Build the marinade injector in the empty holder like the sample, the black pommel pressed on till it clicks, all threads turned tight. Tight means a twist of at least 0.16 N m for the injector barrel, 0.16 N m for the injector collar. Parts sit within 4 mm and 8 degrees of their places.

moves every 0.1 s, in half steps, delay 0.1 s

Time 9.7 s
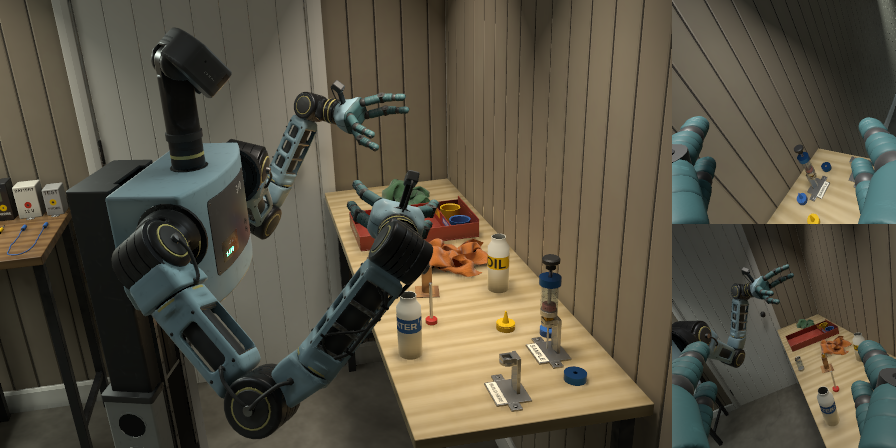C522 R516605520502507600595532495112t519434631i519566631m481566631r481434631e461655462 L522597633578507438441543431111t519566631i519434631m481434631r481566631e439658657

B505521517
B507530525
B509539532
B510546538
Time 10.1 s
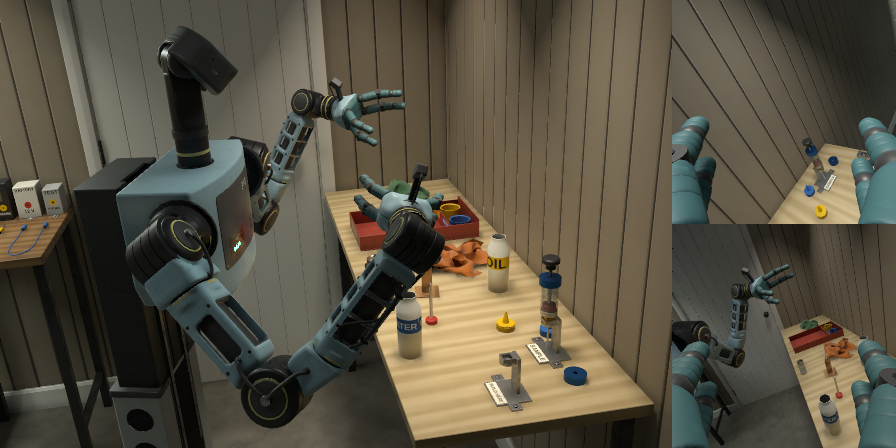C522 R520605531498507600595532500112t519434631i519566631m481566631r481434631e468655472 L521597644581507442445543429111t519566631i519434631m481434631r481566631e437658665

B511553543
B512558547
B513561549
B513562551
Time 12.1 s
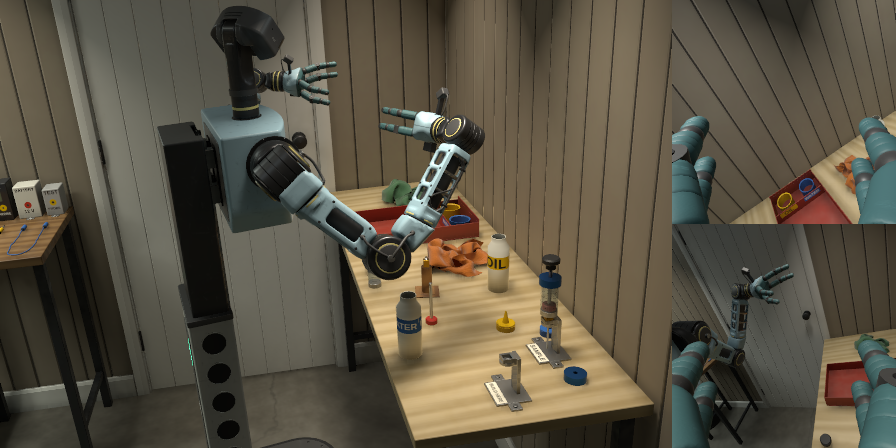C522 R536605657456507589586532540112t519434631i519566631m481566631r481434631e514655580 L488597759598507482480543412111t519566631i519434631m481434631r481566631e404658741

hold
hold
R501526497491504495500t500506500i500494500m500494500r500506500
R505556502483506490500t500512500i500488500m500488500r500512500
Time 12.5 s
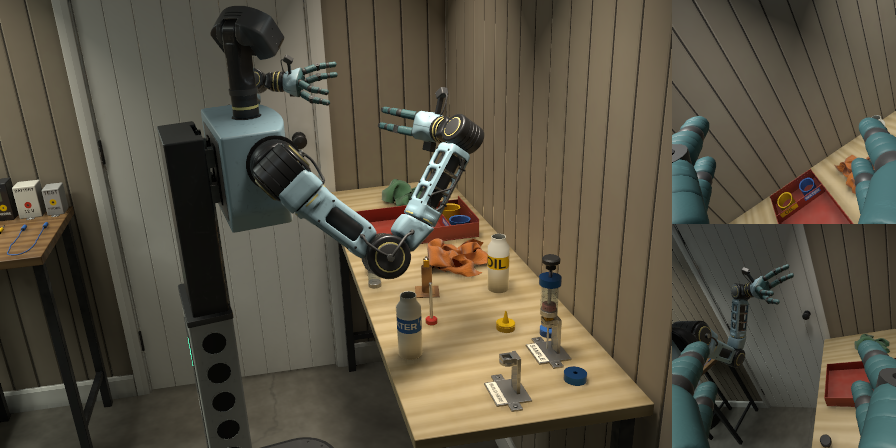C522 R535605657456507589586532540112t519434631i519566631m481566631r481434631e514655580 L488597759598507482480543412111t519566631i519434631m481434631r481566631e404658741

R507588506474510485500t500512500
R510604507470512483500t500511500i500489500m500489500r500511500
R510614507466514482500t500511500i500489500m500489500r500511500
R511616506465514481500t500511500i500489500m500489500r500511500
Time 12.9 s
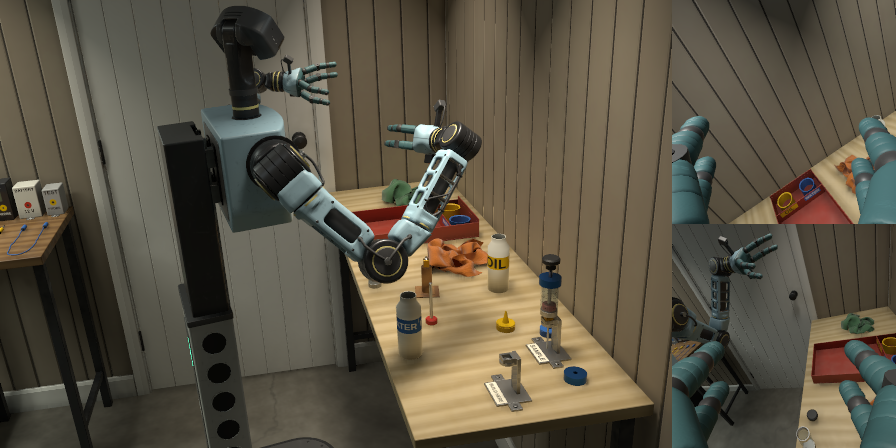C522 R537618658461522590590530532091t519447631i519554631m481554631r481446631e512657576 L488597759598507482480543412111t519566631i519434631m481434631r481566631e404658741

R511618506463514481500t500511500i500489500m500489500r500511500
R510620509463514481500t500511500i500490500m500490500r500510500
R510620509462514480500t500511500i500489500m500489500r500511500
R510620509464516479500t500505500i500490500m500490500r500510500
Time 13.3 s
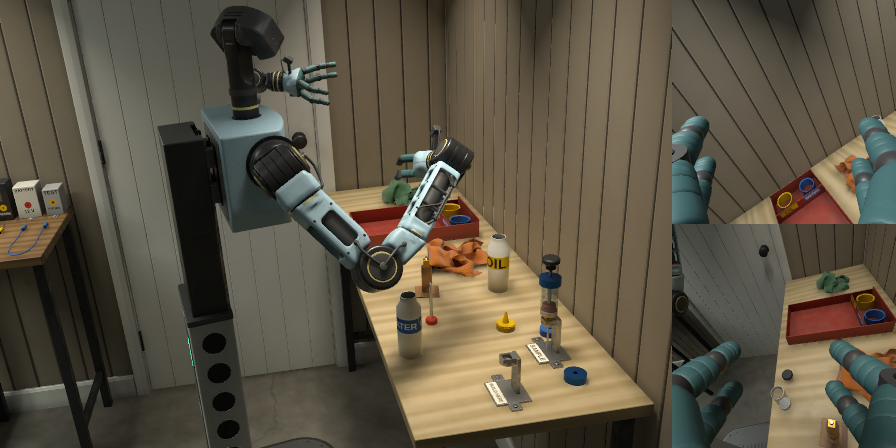C522 R539640660472544585595525518065t519461631i519542632m481542632r481458632e508658570 L488597759598507482480543412111t519566631i519434631m481434631r481566631e404658741

R510620507464516479500t500504500i500496500m500496500r500504500
R509618509465514481500i500499499m500499499r500501499
R510618509463514481500t500509498i500490498m500490498r500510498
R509616509463514481500t500501499i500499499m500499499r500501499
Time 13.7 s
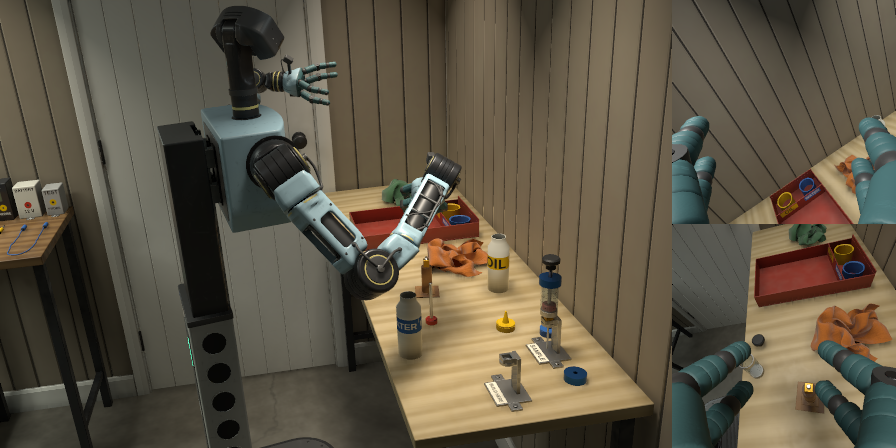C522 R542662662486564575599516505051t519467632i519534632m481534632r481466632e505660567 L488597759598507482480543412111t519566631i519434631m481434631r481566631e404658741

R508608507468514482500t500499500i500499500m500499500r500501500
R507598506470512483500
R503586503476510486500
R503572501483508490500
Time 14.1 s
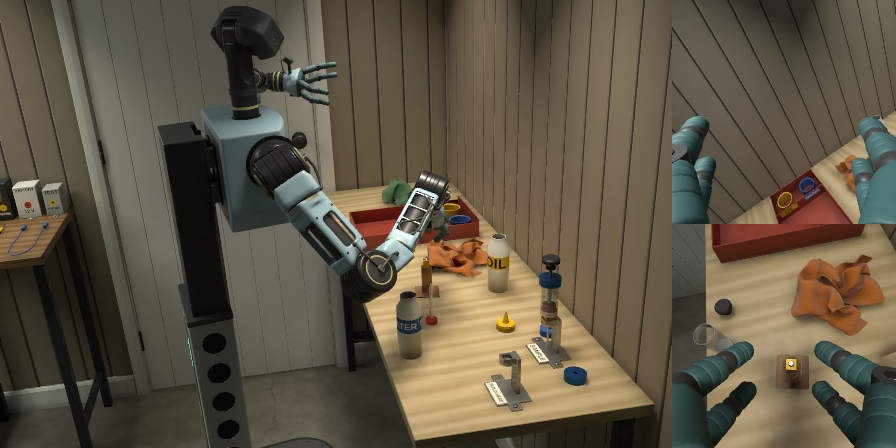C522 R544680663498578563600506496046t519469631i519531631m481531631r481469631e504661569 L488597759598507482480543412111t519566631i519434631m481434631r481566631e404658741

R500546500
R499522498497502497500
hold
hold
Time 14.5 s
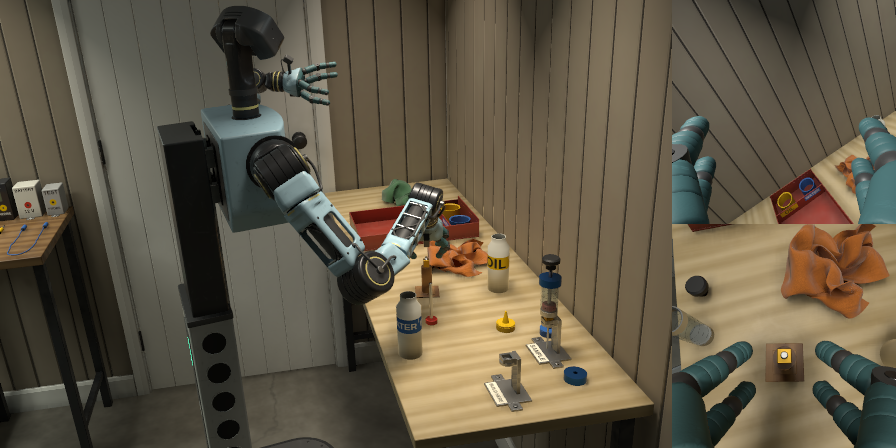C522 R545692664505583555600500491048t519468631i519532631m481532631r481468631e503663570 L488597759598507482480543412111t519566631i519434631m481434631r481566631e404658741

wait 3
R499496498
R498496496
hold
hold
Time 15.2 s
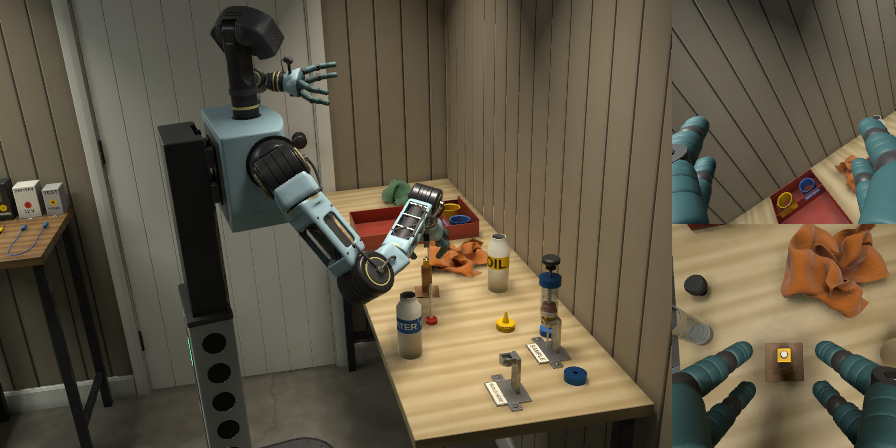C522 R545691664505584555600500491048t519468631i519532631m481532631r481468631e503663570 L488597759598507482480543412111t519566631i519434631m481434631r481566631e404658741

hold
R497520499t500505500i500495500m500495500r500505500
R496542502500498500500
R496558502t500505500i500495500m500495500
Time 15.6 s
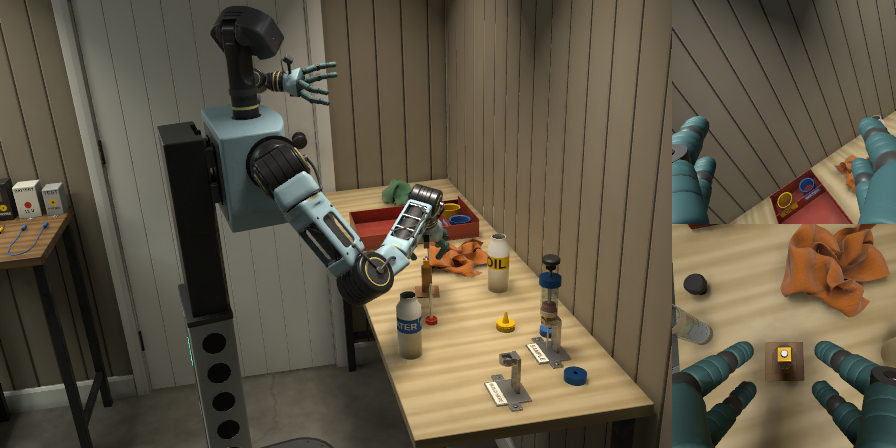C522 R544693664505584555600500491044t519470631i519530631m481530631r481470631e503663570 L488597759598507482480543412111t519566631i519434631m481434631r481566631e404658741

R496558502t500505500i500495500m500495500r500505500
R497546499t500505500i500495500m500495500r500505500
R499530498t500505500i500495500m500495500r500505500
R499514498t500505500i500495500m500495500r500505500
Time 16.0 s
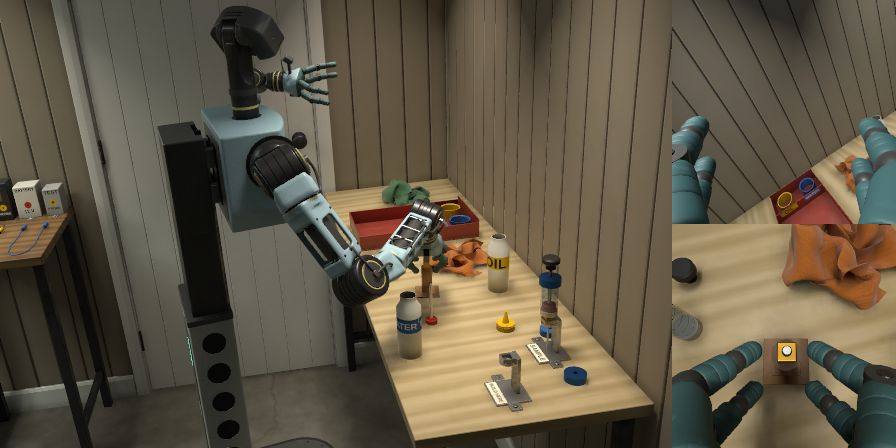C522 R544703664504584555600500492032t519476631i519525631m481525631r481475631e500665570 L488597759598507482480543412111t519566631i519434631m481434631r481566631e404658741

Rt500505500i500495500m500495500r500505500
Rt500505500i500495500m500495500r500505500
Rt500505500i500495500m500495500r500505500
Rt500505500i500495500m500495500r500505500
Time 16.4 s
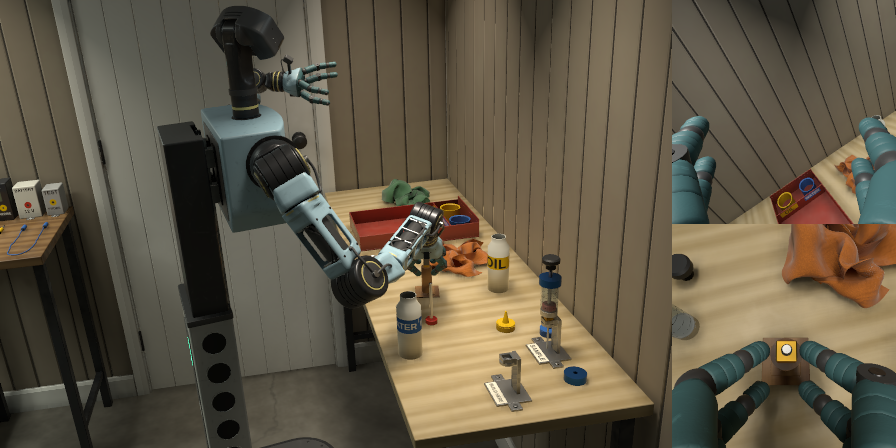C522 R544704664504584555600500492022t519482631i519520631m481520631r481480631e500665570 L488597759598507482480543412111t519566631i519434631m481434631r481566631e404658741

Rt500505500i500495500m500495500r500505500
Rt500505500i500495500m500495500r500505500
Rt500501500i500501500m500495500r500505500
R498500496i500501500m500495500r500505500
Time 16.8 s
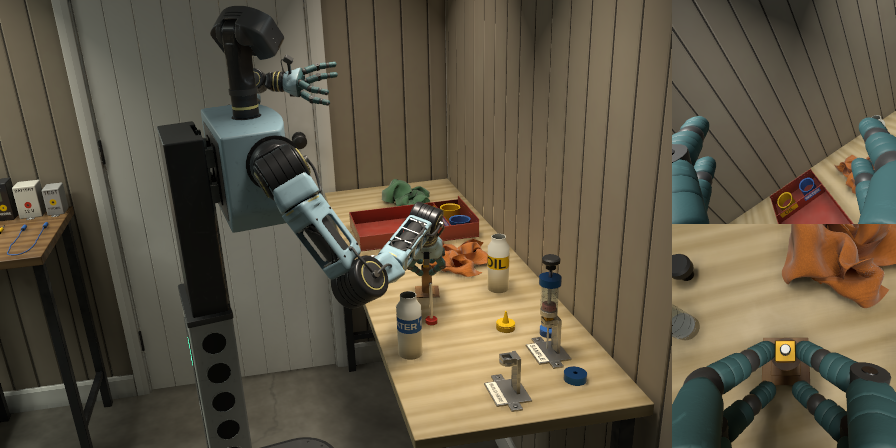C522 R544704664504584555600500492013t519487632i519516632m481514631r481486631e500665570 L488597759598507482480543412111t519566631i519434631m481434631r481566631e404658741

Rm500495500r500505500
Rm500495500r500505500
Rm500495500r500505500
Rm500495500r500505500
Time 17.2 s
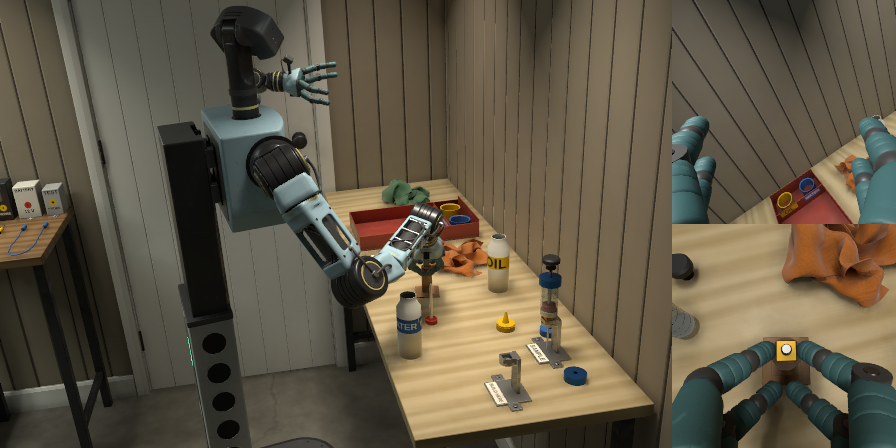C522 R544704664504584555600500492015t519486631i519517632m481508631r481492631e500665570 L488597759598507482480543412111t519566631i519434631m481434631r481566631e404658741

Rt500504498i500494498m500497498r500503498
Rt500508497i500488496m500491495r500509495
Rt500511495i500482493m500486492r500514492
hold
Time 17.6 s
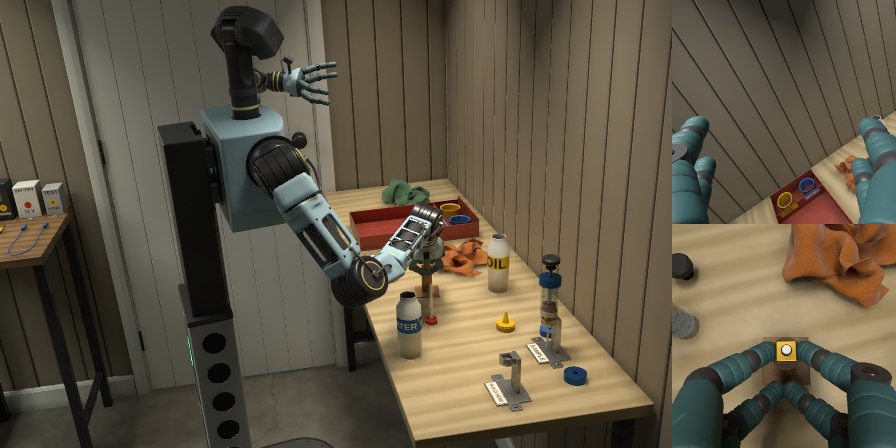C522 R544704664504584555600500492012t519488631i519516631m481506630r481494630e500665570 L488597759598507482480543412111t519566631i519434631m481434631r481566631e404658741

R499492498t500510496
R499466498r500513493
R499434498m500487493
R499402498
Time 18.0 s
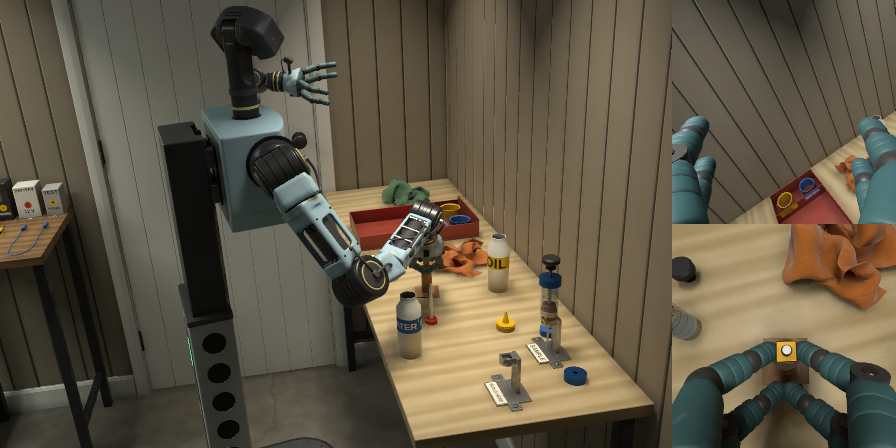C522 R544701664504584555600500492011t519489630i519515631m481506630r481494630e500665570 L488597759598507482480543412111t519566631i519434631m481434631r481566631e404658741

R498384496498504501500
R500378480496516502500
R503384457493528503500
R505408423491538504500
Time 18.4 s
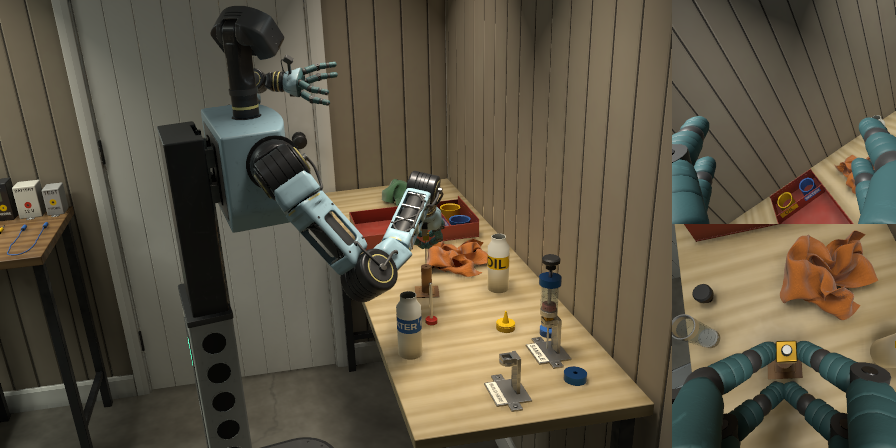C522 R544681662507584553599500487011t519489630i519515631m481505630r481494630e505661570 L488597759598507482480543412111t519566631i519434631m481434631r481566631e404658741

R508436396492542506500
R510464375492542506500
R511484368493542503500
R512498365493542503500
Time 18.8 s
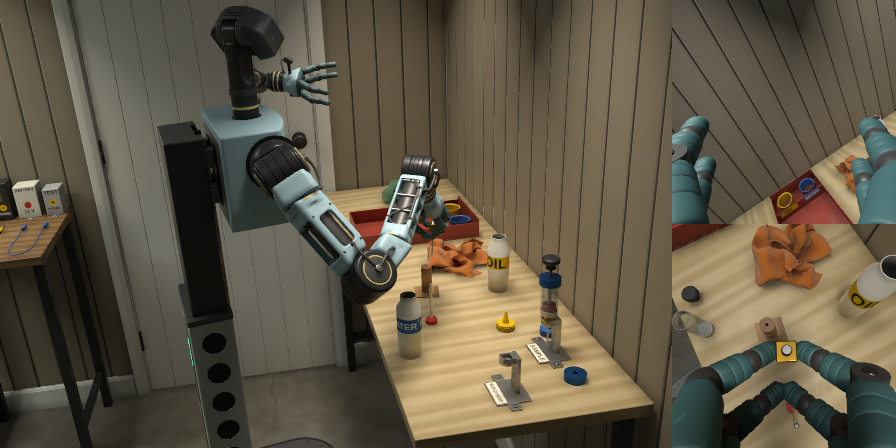C522 R546671645517587546593502463011t519489630i519515631m481505630r481494630e504658562 L488597759598507482480543412111t519566631i519434631m481434631r481566631e404658741

R512506365495544502500
R512510365494544501500
R512514365494544501500
R512516365496544500500e419474431
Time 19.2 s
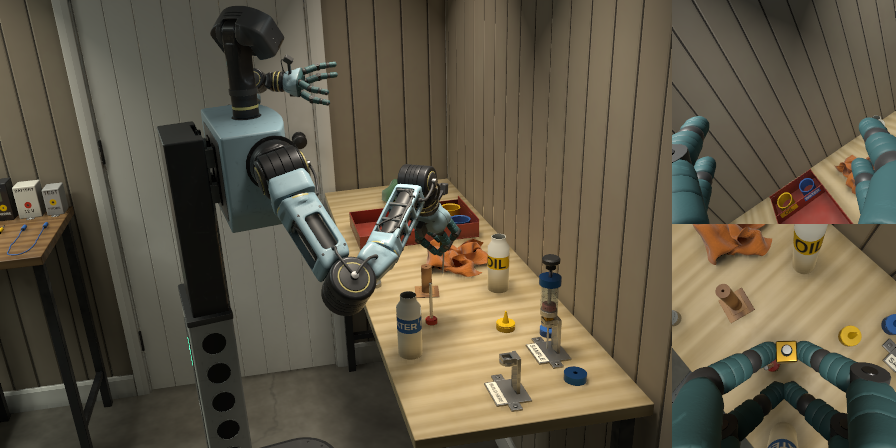C522 R549672621527588538580501440011t519489630i519515631m481505630r481494630e494654546 L488597759598507482480543412111t519566631i519434631m481434631r481566631e404658741

R512516365497544497500e411484448
R510516366498544496500
R510516366498544496500
R512516365498544496500
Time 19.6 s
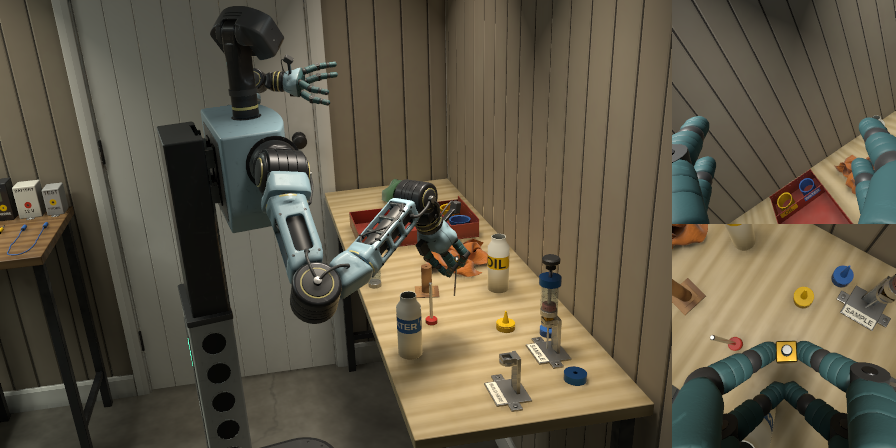C522 R552674598537588529562500422011t519489630i519515631m481505630r481494630e479651535 L488597759598507482480543412111t519566631i519434631m481434631r481566631e404658741

R511518364498544495500
R511518364499544494500
R510518366501544493500
R512516374503540492500
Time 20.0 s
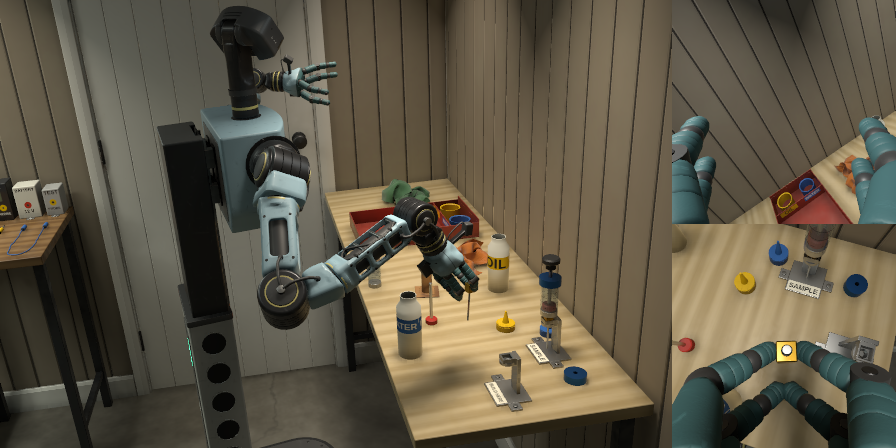C522 R554677575546587519540499408011t519489630i519515631m481505630r481494630e464653535 L488597759598507482480543412111t519566631i519434631m481434631r481566631e404658741

R509516384501538493500e457508512
R509514397501534493500
R505512414499528494500
R504506446500518496500
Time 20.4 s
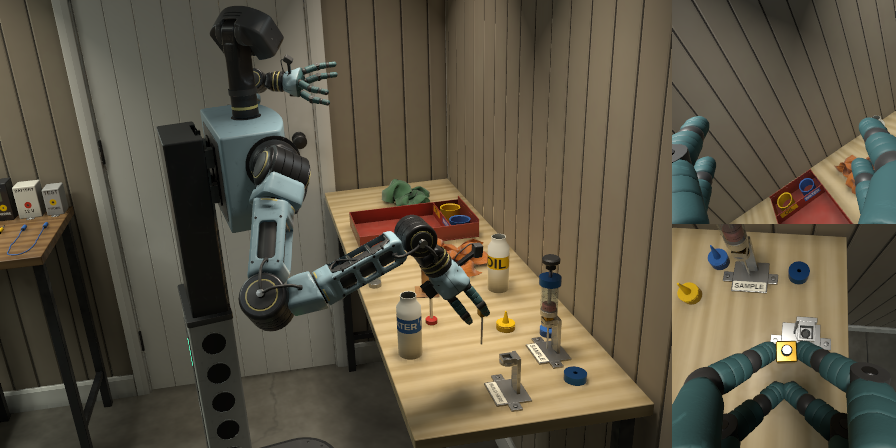C522 R557679555552584511519500402011t519489630i519515631m481505630r481494630e456655538 L488597759598507482480543412111t519566631i519434631m481434631r481566631e404658741

R501504473
hold
hold
hold
hold
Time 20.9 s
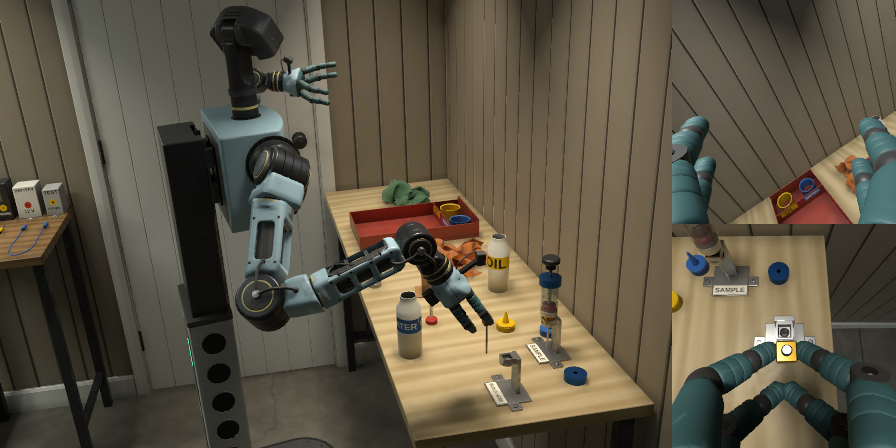C522 R557680550554584508514500401011t519489630i519515631m481505630r481494630e455656539 L488597759598507482480543412111t519566631i519434631m481434631r481566631e404658741

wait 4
R522500505i500483492
R543500509500502500500
R555502510
R550504508499504503500
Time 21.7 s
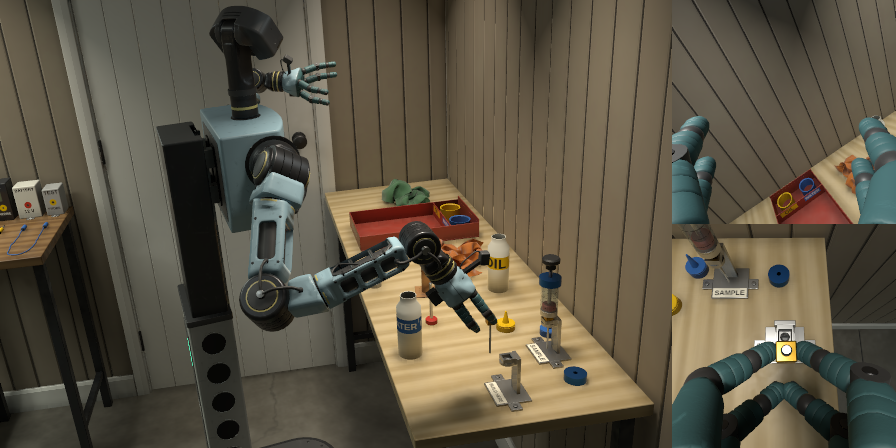C522 R560680551554584507513500401011t519488630i519515631m481505630r481494630e458656538 L487597759598507482481543412111t519566631i519434631m481434631r481566631e404658741

R534506507
R517510503
R505514502
R500520500
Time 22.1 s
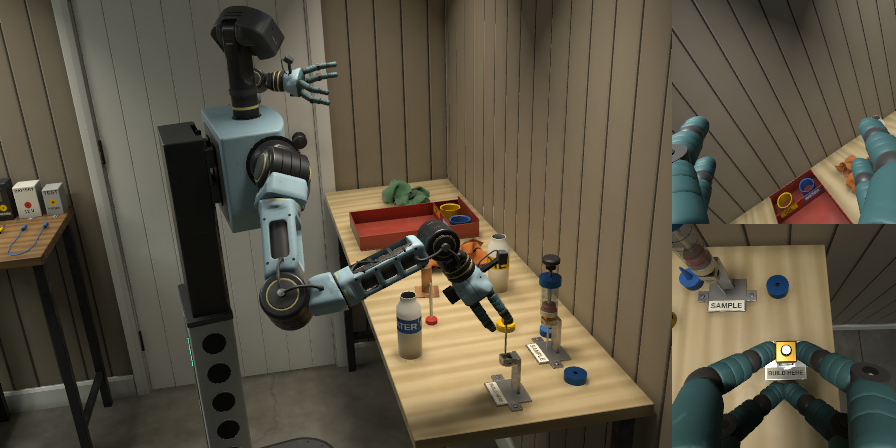C522 R567682552553585506512500401011t519488630i519515631m481505630r481494630e466655537 L488597759598507482480543412111t519566631i519434631m481434631r481566631e404658741

R498526501e492502501
R500534500
R499540498
R497544499
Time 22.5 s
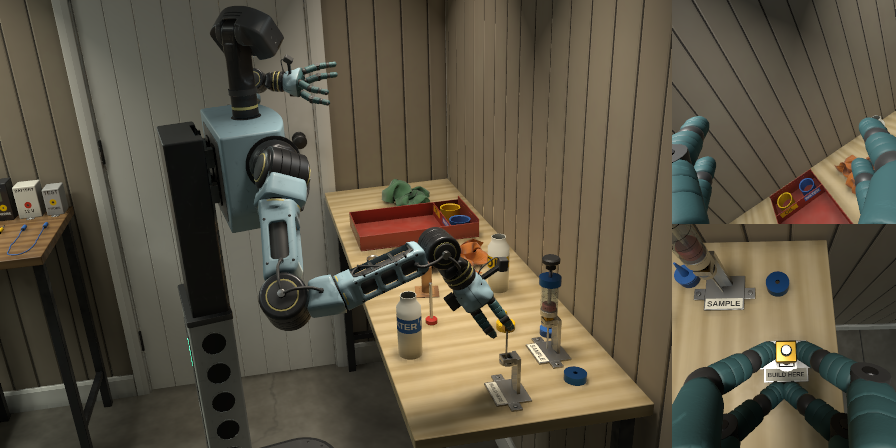C522 R568685553553585506512500401011t519488630i519515631m481505630r481494630e465656538 L488597759598507482480543412111t519566631i519434631m481434631r481566631e404658741

R497546499
R497546499
R498542501
R498538501
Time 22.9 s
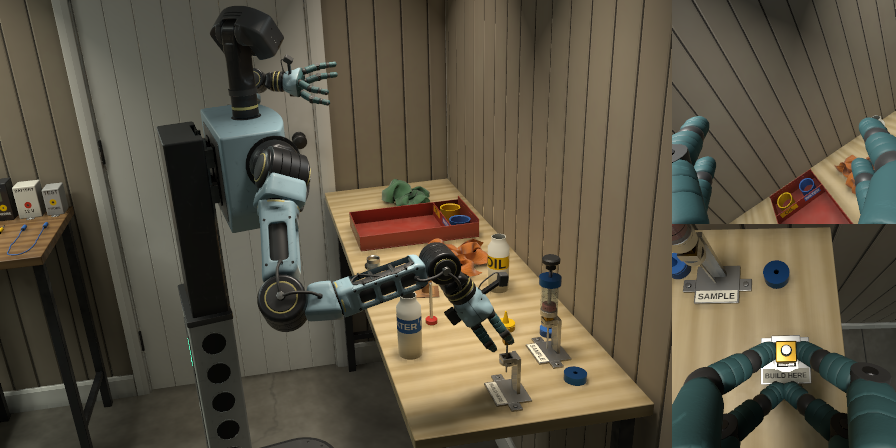C522 R568694552553585506512500401011t519488630i519515631m481505630r481494630e463658539 L488597759598507482480543412111t519566631i519434631m481434631r481566631e404658741

R498532501
R498528501
R497522499
R499516498
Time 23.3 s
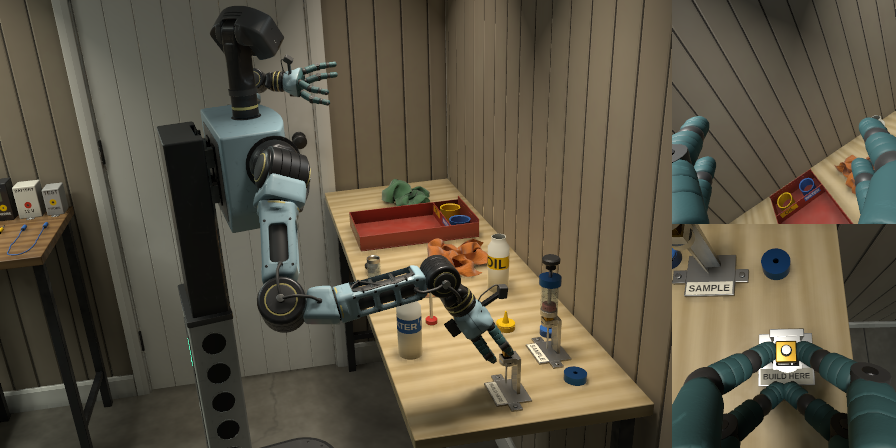C522 R568701553553585506512500401011t519488630i519515631m481505630r481494630e463659541 L488597759598507482480543412111t519566631i519434631m481434631r481566631e404658741

R498512501
R500504500
hold
hold
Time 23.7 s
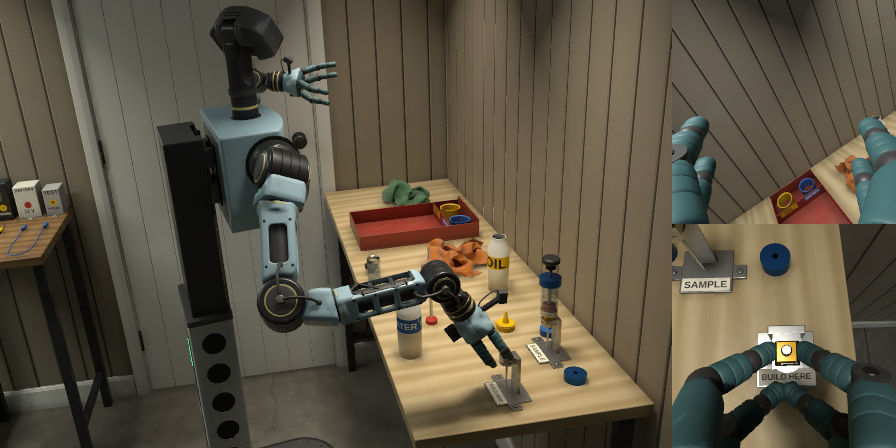C522 R568703552553584506512500401011t519489630i519515631m481505630r481494630e462660542 L488597759598507482480543412111t519566631i519434631m481434631r481566631e404658741

Rt500504499i500491497m500493497r500507497
Rt500501500i500501500m500499500r500499500
R498498501t500498500i500502500m500502500r500498500
R500496500t500496500i500504500m500504500r500496500
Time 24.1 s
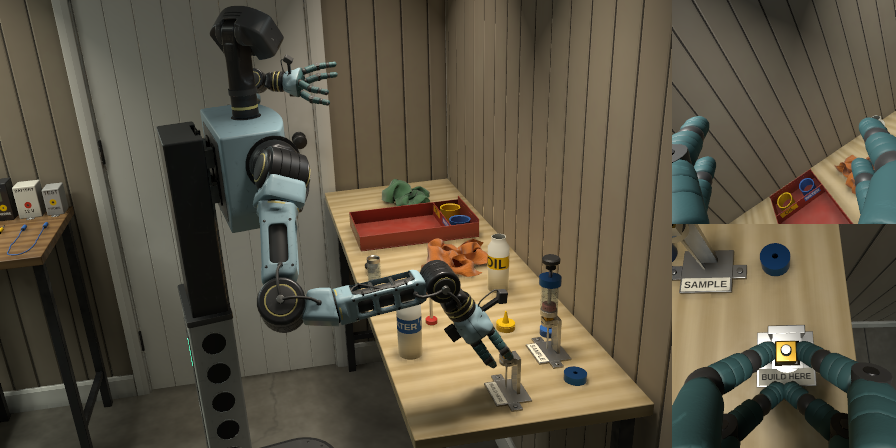C522 R568703552553584506512500401012t519488631i519516631m481506630r481494630e463660542 L488597759598507482480543412111t519566631i519434631m481434631r481566631e404658741

Rt500489500i500510500m500515500r500487500
R499490498t500477500i500524500m500526501r500474501
R498470501498496501500t500470500i500530500m500535501r500466501
R495444504495490502500t500478500i500521500r500473500e507478477
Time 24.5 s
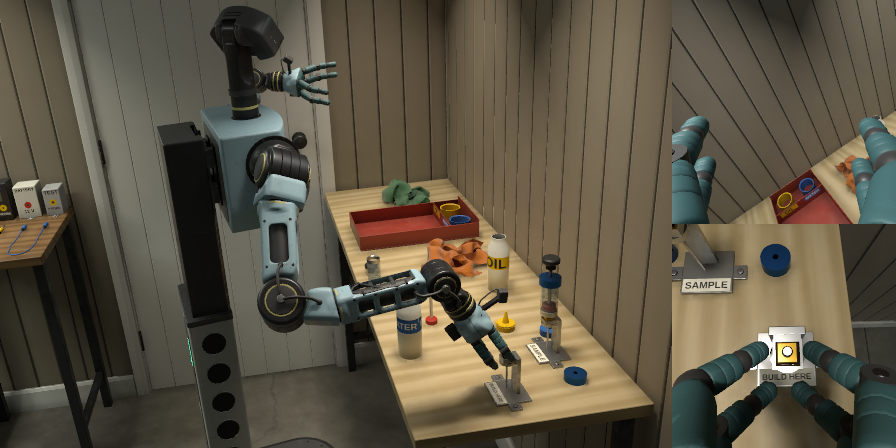C522 R568702553553585506512500401033t519477631i519526631m481518631r481482631e463659541 L488597759598507482480543412111t519566631i519434631m481434631r481566631e404658741

R488424523489480505500t500488500i500510500e512468468
R480416544484470507500r500492499
R469426569480464509500
R463442584478462510500r500498500
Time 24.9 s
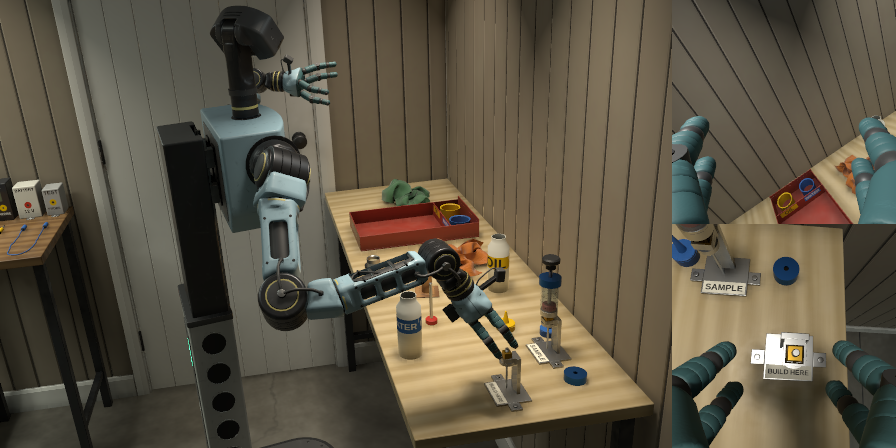C522 R567693555551586506519496402074t519455631i519546631m481543632r481457631e464655537 L488597759598507482480543412111t519566631i519434631m481434631r481566631e404658741

R458458598478460510500
R455470601480460509500e539472480
R454478604480460509500e549470482
R455484605481460511500
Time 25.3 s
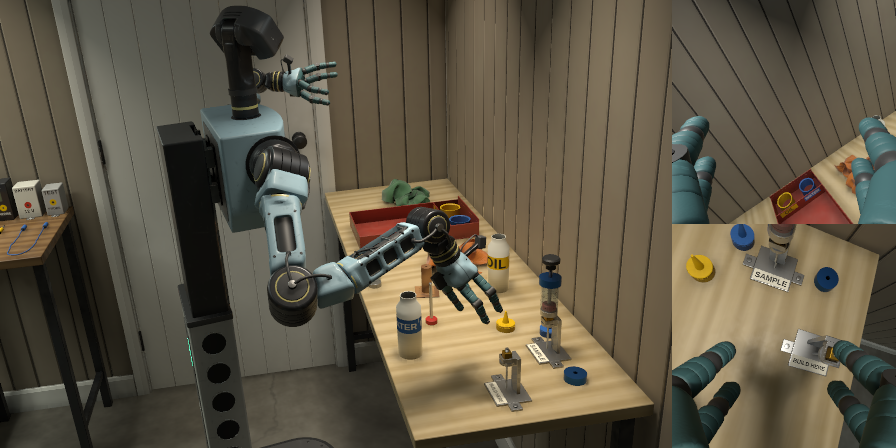C522 R559682572545589505544483412075t519455631i519546631m481545631r481455631e469650533 L488597759598507482481543412111t519566631i519434631m481434631r481566631e404658741

R458488607483458510500
R457492605483458512500
R460496606485458511500
R460496606485458511500
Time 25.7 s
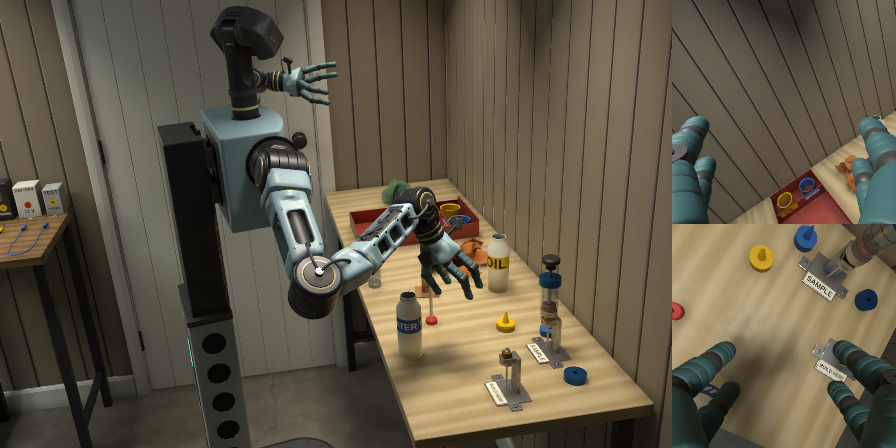C522 R552680590538592504565476428075t519455631i519546631m481545631r481455631e481646532 L488597759598507482481543412111t519566631i519434631m481434631r481566631e404658742

R459496608485458511500
R452494609485458511500
R448494609487456510500e568532579
R445494608487456510500e574510572
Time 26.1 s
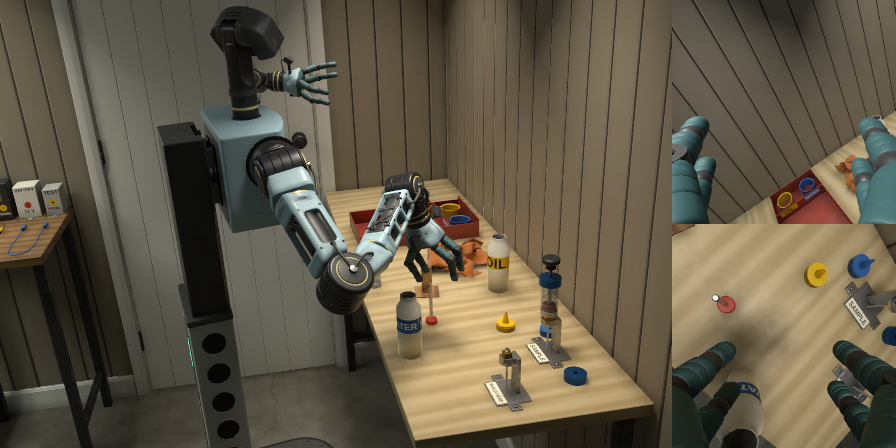C522 R544680609531595503582475448075t519455631i519546631m481545631r481455631e494651542 L488597759598507482481543412111t519566631i519434631m481434631r481566631e404658741

R445494603490456511500e579490568
R449496602490456511500e580478571
R449496602490456513500e580472576
R452496603492456512500e577466584
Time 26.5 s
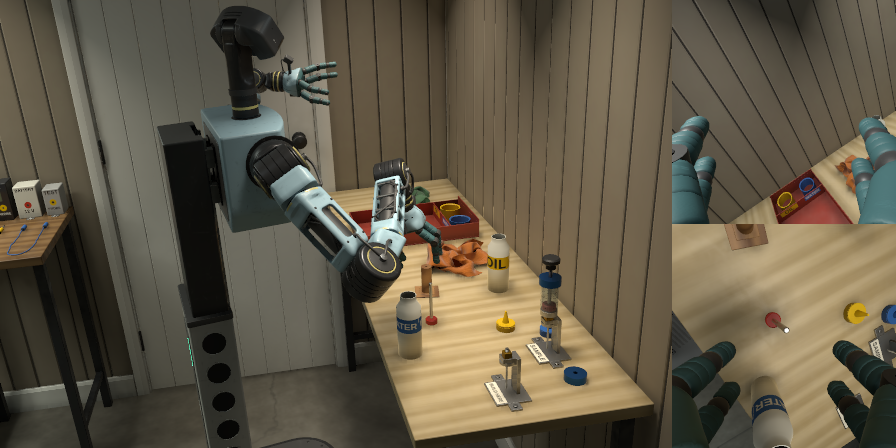C522 R535679627525597503594477474075t519455631i519546631m481545631r481455631e508651555 L488597759598507482481543412111t519566631i519434631m481434631r481566631e404658741

R452496603492458512500e573458590
R453496604492458512500e567450595
R453498604492456512500e560444600
R453500604494456511500e552438602
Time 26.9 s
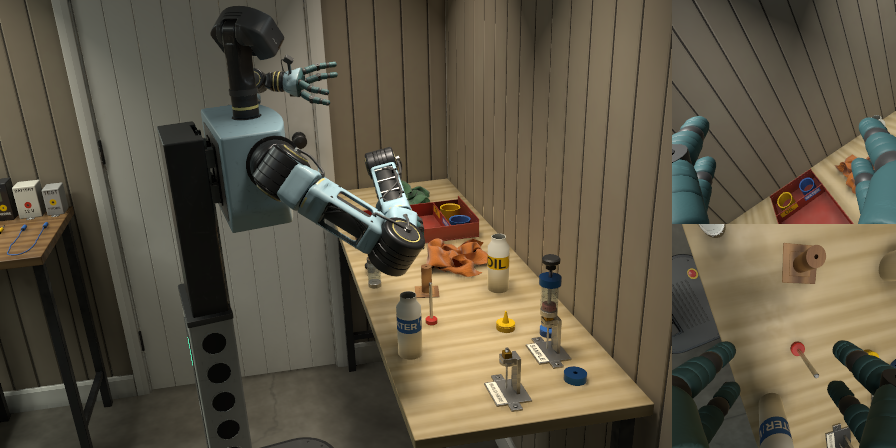C522 R527678646518598502598482500075t519455631i519546631m481545631r481455631e521644571 L488597759598507482481543412111t519566631i519434631m481434631r481566631e404658741

R454506602494456511500e537448602
R454510602497456512500e517468602
R454520602498456514500e498490599
R455530599499456513500
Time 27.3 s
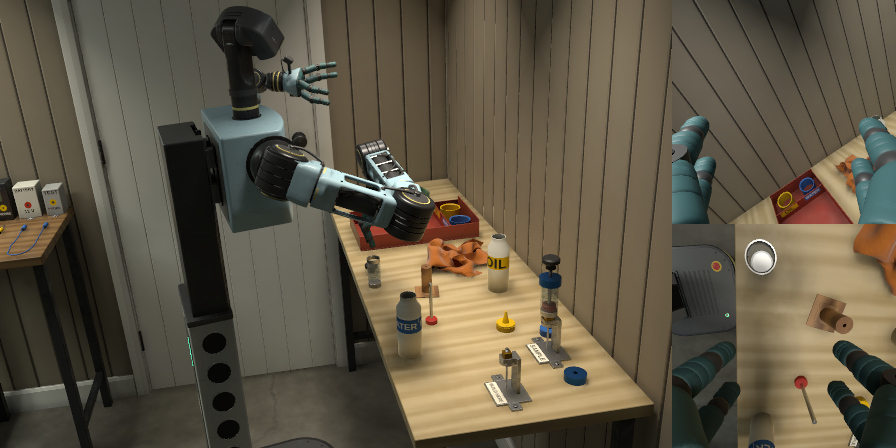C522 R520679662512599500596488524075t519455631i519546631m481545631r481455631e528635589 L488597759598507482481543412111t519566631i519434631m481434631r481566631e404658741

R460544588499458512500
R467558574500460511500
R476568550500468509500
R485568526501476506500
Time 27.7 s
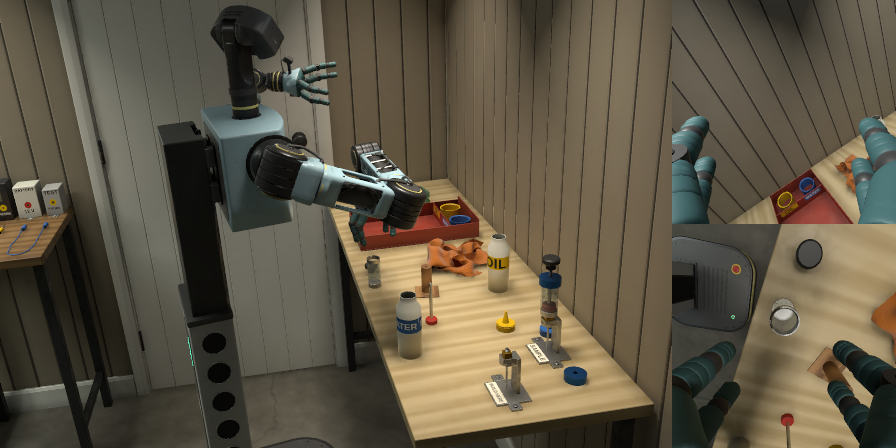C522 R511686680503600499586497551075t519455631i519546631m481545631r481455631e525636605 L488597760598507482481543412111t519566631i519434631m481434631r481566631e404658741

R493548510502486504500
hold
hold
hold
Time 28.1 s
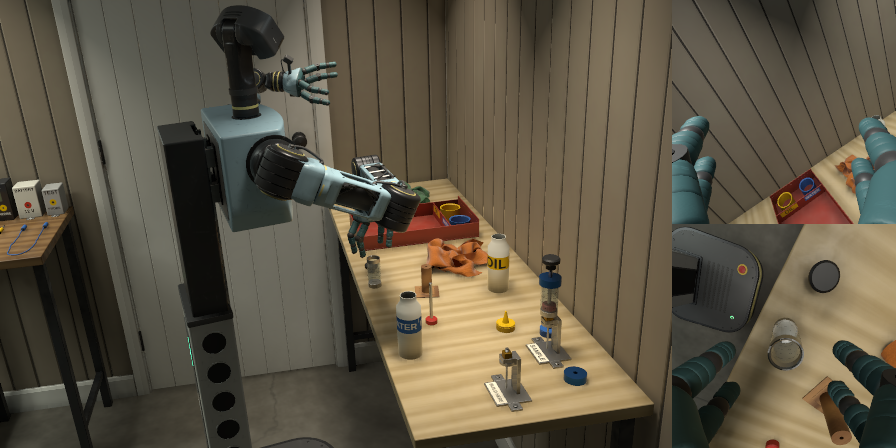C522 R510696684500600499580500560075t519455631i519546631m481545631r481455631e522639608 L488597759598507482480543412111t519566631i519434631m481434631r481566631e404658741

R499500498
R499504498t500505500i500495500m500495500r500506500
R501520497t500511500i500489500m500489500r500512500
R501536497503500501500t500511500m500489500r500512500
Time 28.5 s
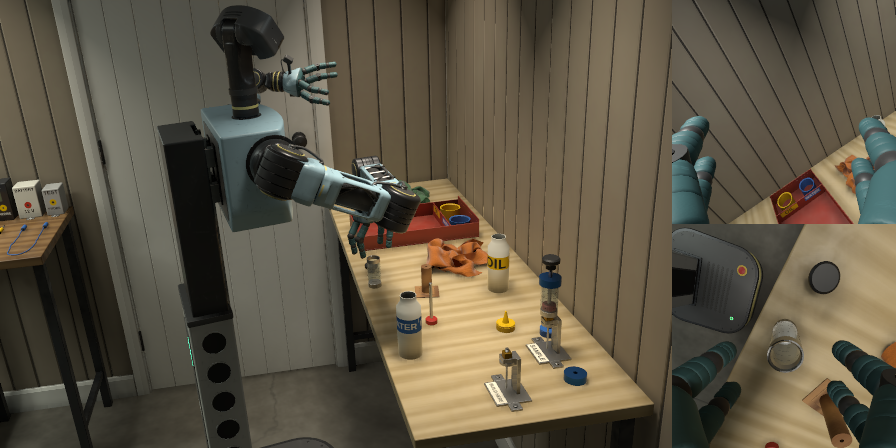C522 R510696684500600500580500560071t519457631i519544631m481543631r481457631e522640608 L488597759598507482480543412111t519566631i519434631m481434631r481566631e404658741

R501548497t500511500i500489500m500489500r500512500
R501550497t500512500i500488500m500488500r500512500
R499540498t500512500i500488500m500488500r500512500
R499526498t500513500i500488500m500487500r500512500
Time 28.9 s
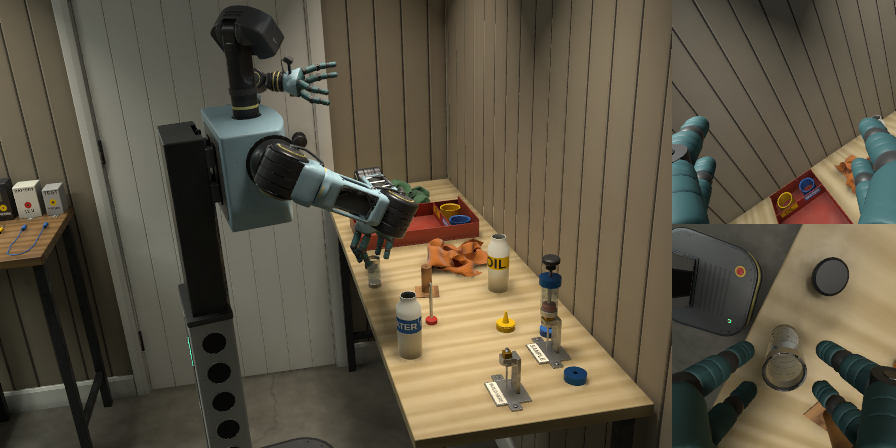C522 R510704684500600501580500560043t519472632i519531632m481530632r481471631e520643607 L488597759598507482480543412111t519566631i519434631m481434631r481566631e404658741

Rt500513500i500487500m500487500r500512500
Rt500511500i500487500m500487500r500512500
Rt500506500i500494500m500494500r500505500
Rt500501499i500493499m500499499r500500499
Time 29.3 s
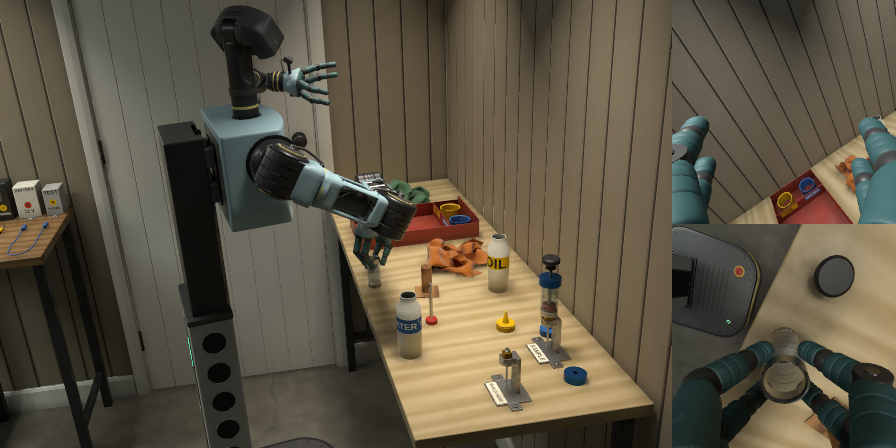C522 R510707684500600501580500560015t519485632i519517632m481518632r481482632e520644608 L488597759598507482480543412111t519566631i519434631m481434631r481566631e404658741

Rt500506498i500492497m500489496r500509497
Rt500511495i500485493m500482492r500517493
Rm500481493
Rm500483493
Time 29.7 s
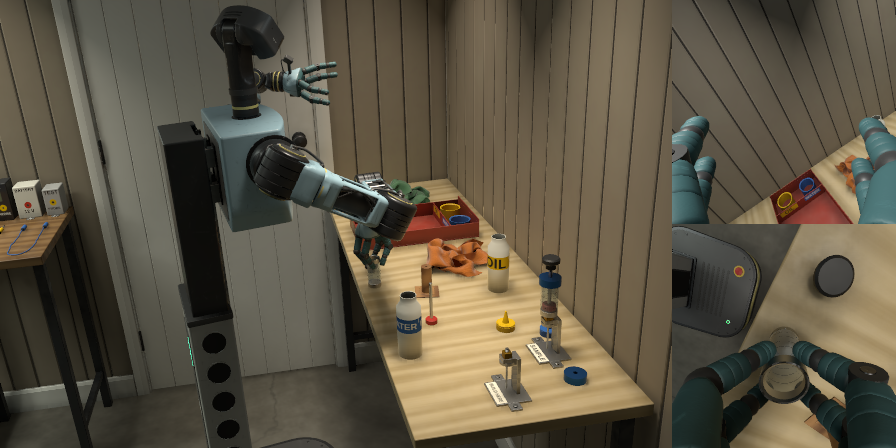C522 R510707684500600501580500560011t519487631i519514631m481516631r481484631e520644607 L488597759598507482480543412111t519566631i519434631m481434631r481566631e404658741

Ri500488495
R498498496r500515494
hold
R498498496
R498498496
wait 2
R500468496500492500500
R502436490500482500500e522468495
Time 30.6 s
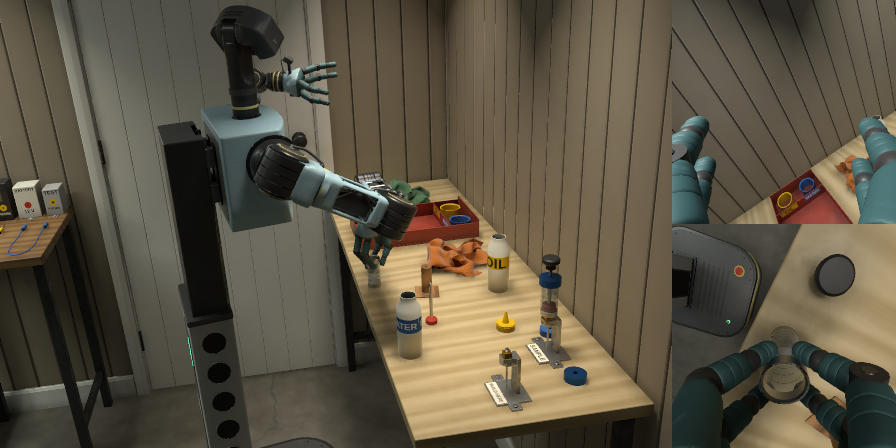C522 R510707683500600501580500560010t519488630i519514630m481516631r481484631e520644607 L488597759598507482480543412111t519566631i519434631m481434631r481566631e404658741

R510414474500470500500
R519412454500462500500t499510496i500486494m500481492r500517493
R528418435498456501500t499512495i500484493m500479491r500519491
R535428421498454501500t499513495i500482492m500477490r500521491
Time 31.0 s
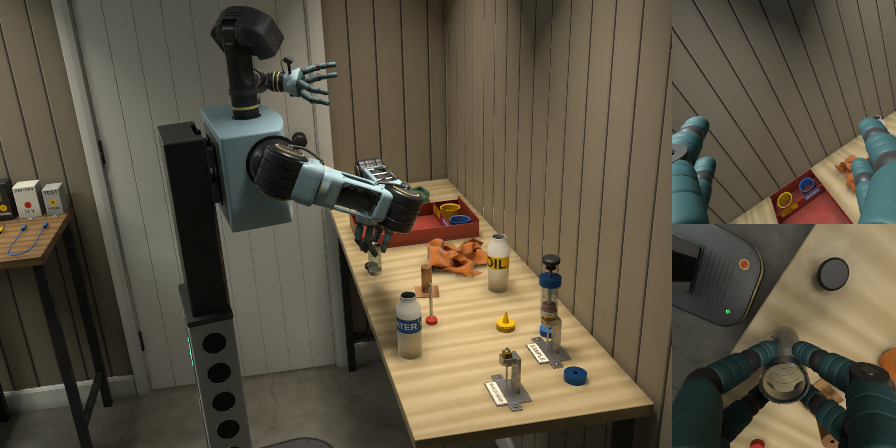C522 R512694680500600501570499571010t519488630i519514630m481516631r481484631e524638603 L488597760598507482480543412111t519566631i519434631m481434631r481566631e404658741

R538440413498452501500
R540448408499452498500m501478490
R541454405499452498500
R542460402498452501500
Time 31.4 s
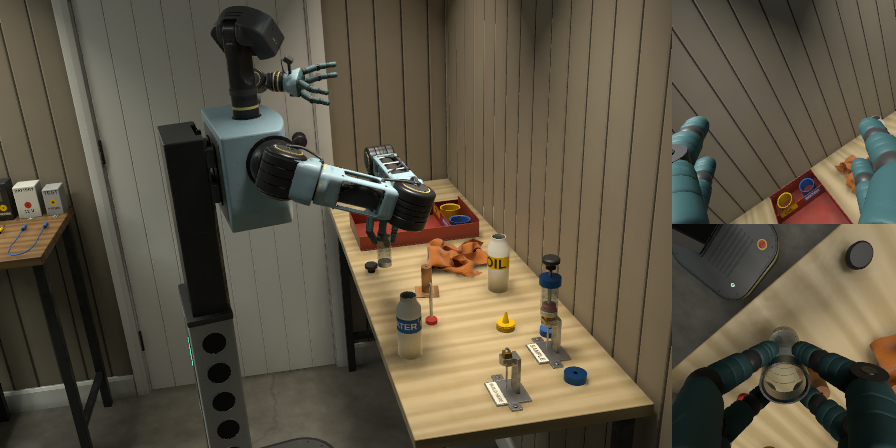C522 R518683666500600501547499588009t519488630i519514630m481516631r481485630e529632590 L488597759598507482480543412111t519566631i519434631m481434631r481566631e404658741

R542464402498454501500
R544466402498454501500
R543468400497452499500e485464408
R543470400497452499500e479462409
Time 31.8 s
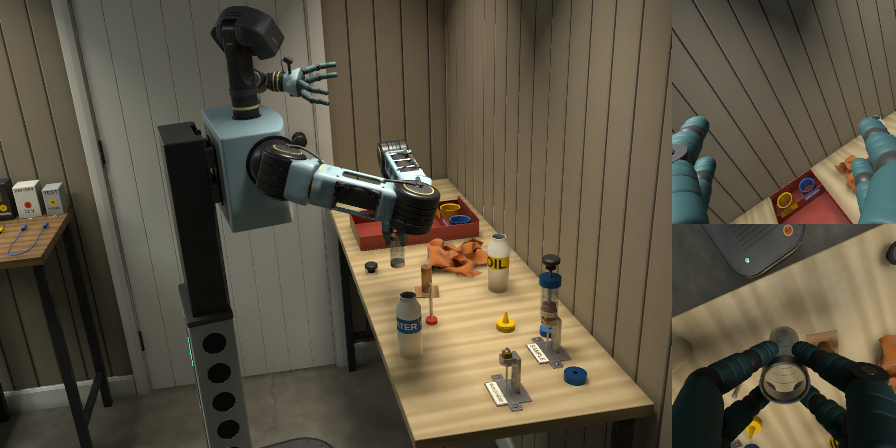C522 R526676650500600501521499598009t519488630i519514630m481516631r481485631e529627572 L488597759598507482480543412111t519566631i519434631m481434631r481566631e404658741

R543470400497452499500
R545470401498454501500
R545472399498454501500
R545472399498454501500
